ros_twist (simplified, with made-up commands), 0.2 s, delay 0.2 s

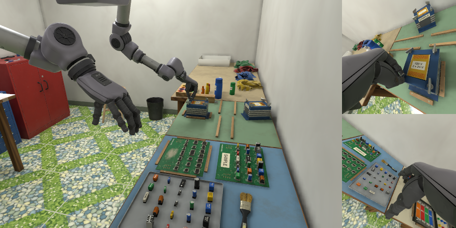R 220 -351 1069, 0 0 -100, 100 0 0, 96, tips 15 -12 123, 26 105 124, 5 106 125, -16 106 122, -40 102 103. L 269 441 876, 0 0 -100, -72 -70 0, 3, tips 14 -36 125, 21 -55 126, 5 -53 125, -11 -40 66, -27 -38 60. Base. Camera 497 -810 1316, -25 88 -40, 96 27 -2

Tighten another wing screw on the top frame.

right_twist: {linear: {x: 0.000, y: 0.000, z: 0.000}, angular: {x: 0.00, y: 0.00, z: 0.00}}
right_gripper: {position: 0.096}
right_thumb: {thumb_x: 0.000, thumb_y: 0.000, thumb_z: 0.000}
right_index: {index_x: 0.000, index_y: 0.000, index_z: 0.000}
right_middle: {middle_x: 0.000, middle_y: 0.000, middle_z: 0.000}
right_ring: {ring_x: 0.000, ring_y: 0.000, ring_z: 0.000}
right_little: {little_x: 0.000, little_y: 0.000, little_z: 0.000}
left_twist: {linear: {x: 0.003, y: -0.006, z: 0.002}, angular: {x: 0.01, y: 0.01, z: -1.54}}
left_gripper: {position: 0.001}
left_thumb: {thumb_x: 0.008, thumb_y: -0.060, thumb_z: -0.028}
left_index: {index_x: -0.004, index_y: 0.039, index_z: -0.014}
left_middle: {middle_x: 0.000, middle_y: 0.031, middle_z: -0.014}
left_ring: {ring_x: 0.000, ring_y: 0.000, ring_z: -0.005}
left_little: {little_x: 0.000, little_y: 0.000, little_z: -0.010}
cmd_vel: {linear: {x: 0.000, y: 0.000}, angular: {z: 0.00}}
